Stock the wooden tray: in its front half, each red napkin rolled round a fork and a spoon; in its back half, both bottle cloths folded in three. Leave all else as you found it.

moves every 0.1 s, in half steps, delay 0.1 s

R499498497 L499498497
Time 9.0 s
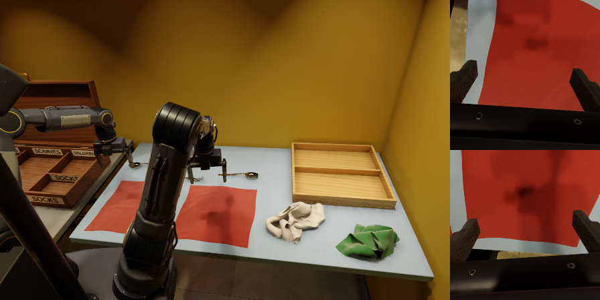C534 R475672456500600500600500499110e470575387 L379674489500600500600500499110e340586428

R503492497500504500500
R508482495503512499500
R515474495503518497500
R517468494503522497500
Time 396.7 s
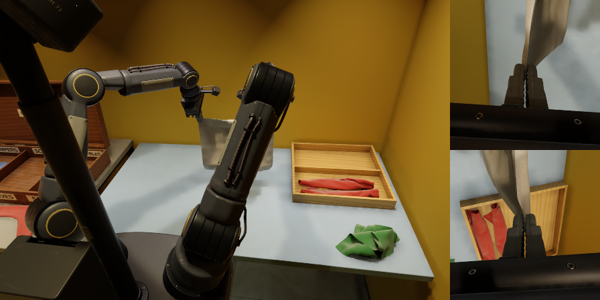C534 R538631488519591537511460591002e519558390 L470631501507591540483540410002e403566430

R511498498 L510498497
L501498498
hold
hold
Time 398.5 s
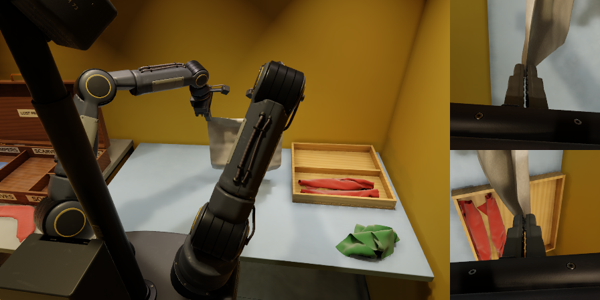C534 R550631490520590538511460591002e532559392 L482631502508591540483541410002e418567432

B516450500
B518444500
B520440500
B521436501
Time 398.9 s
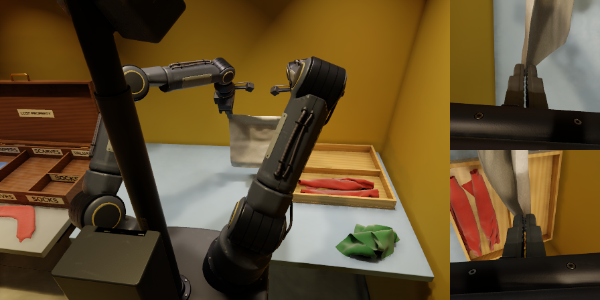C534 R570631492520590538511460591002e549559394 L502631504508591540483541410002e435567434

B520437501
B521434501
B521435500
B520439500
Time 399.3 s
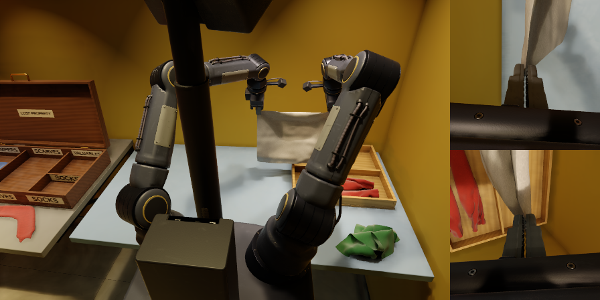C534 R598631497519590538511459591002e578558398 L531631509507591540484541410002e464567438

B518443500
B517449501
B514456501
B512462500
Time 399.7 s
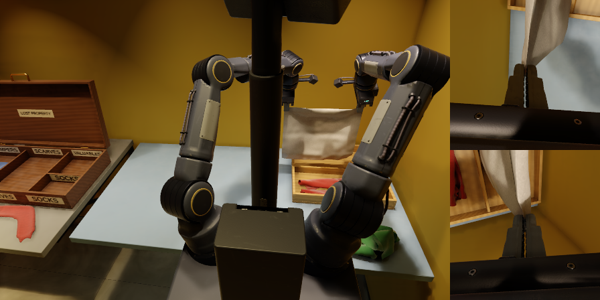C534 R625632500519591538511460591002e604558402 L557631512507591540484541410002e490567442

B510470500
B507480500
B503490500
hold
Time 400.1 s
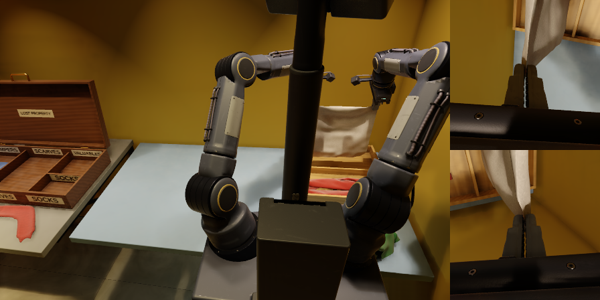C534 R639632503519591538511460591002e618558404 L571631515507591540484540410002e504566444

hold
hold
hold
hold
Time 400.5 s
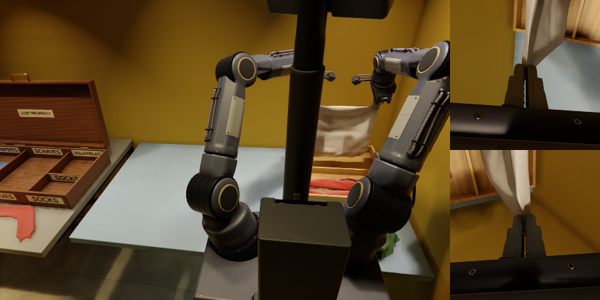C534 R639631503519590538510460591002e619558404 L571631515507591540484541410002e505567444

L496498499
hold
hold
hold
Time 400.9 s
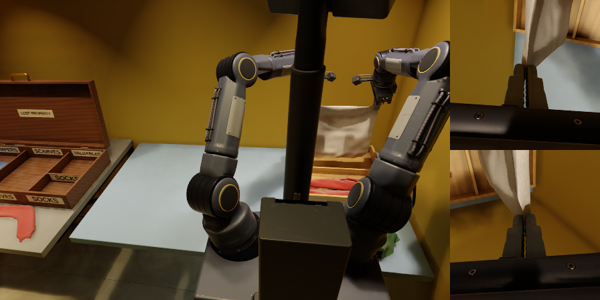C534 R639631503519590538511460591002e619558405 L571631515507591540484541410002e505567444

hold
hold
hold
hold
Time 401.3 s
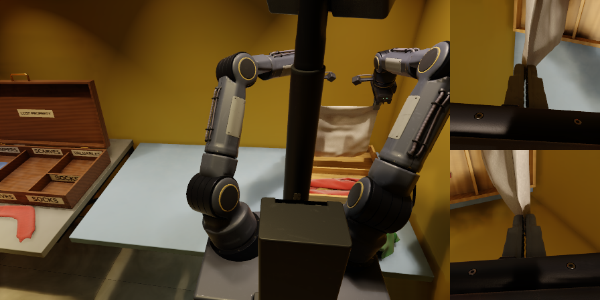C534 R639631503519590538511460591002e619558405 L571631515507591540484541410002e505567444

hold
hold
hold
hold
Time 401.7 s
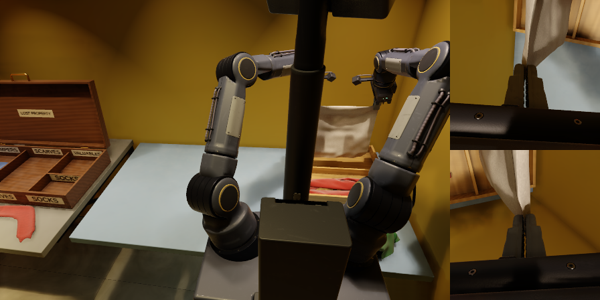C534 R639631503519590538511460591002e619558405 L571631515507591540484541410002e505567444

R498502495 L500504496
R500510494 L502512494
R503520493501500498500 L503520493
R505528491 L505526493
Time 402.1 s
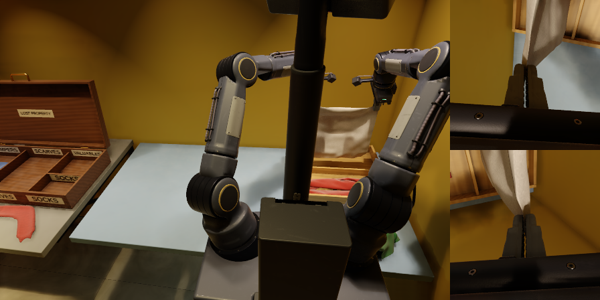C534 R639633502519590538511460591002e619558404 L572633514507591540484541410002e505567444

R505530491499500497500 L505530491
R504530491 L503532493
R501530492499502497500 L502532494
R500532494 L500532494
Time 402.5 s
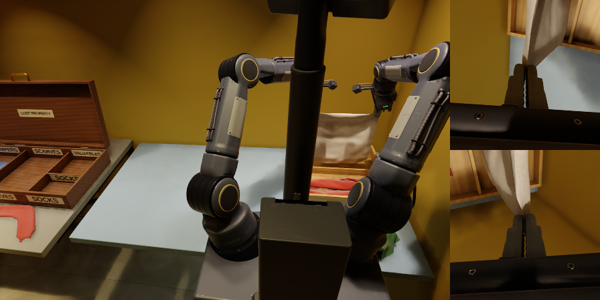C534 R641639501521590537510460591002e620559405 L573639513507591540484541410002e506568445

R499532497501500498500 L500532496
R501530498501500496500 L499530497
R500530500 L498530499
R498528506 L498528506
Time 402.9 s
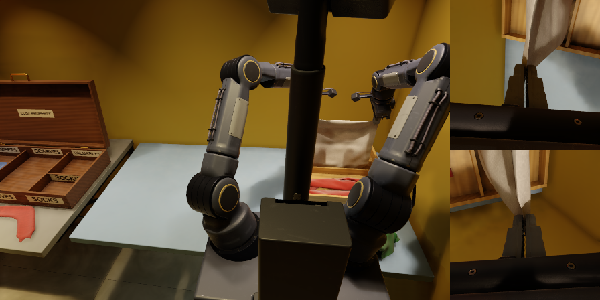C534 R641647500523590537510460591002e620561408 L574647513507591540484541410002e508570446

R501522515 L501522515
R504512525 L504514525
R502508529503498499500 L504508529503500499500
R503504531 L501506530504500500500
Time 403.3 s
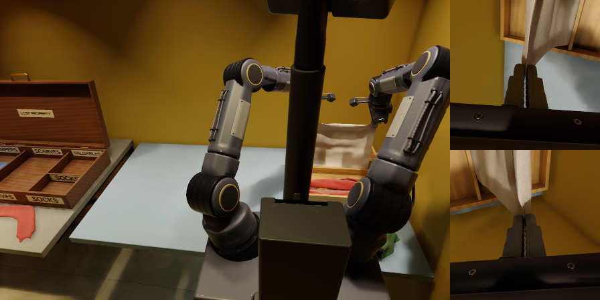C534 R642652504523590537510460591002e620563412 L574652516507591540484541410002e510573449

R503504531504500500500 L502504529504500500500
R502506529506500500500 L504506529505500498500
R503510527505498498500 L504510529505500498500
R503514527505498498500 L503516527504500500500
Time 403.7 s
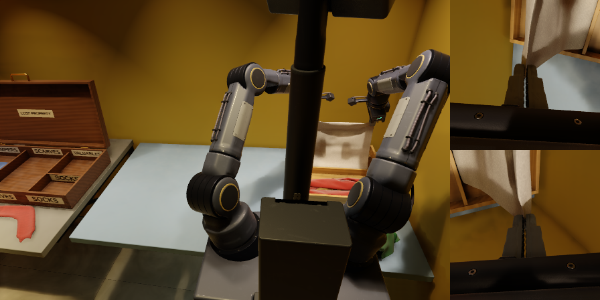C534 R643654511523589540509457590002e621566417 L576653523508590543484543411002e512577451

R502518524 L500520523504500500500
R503520520504500500500 L500522522504500500500
R501522520 L501522520504500500500
R501524520504500500500 L502522518
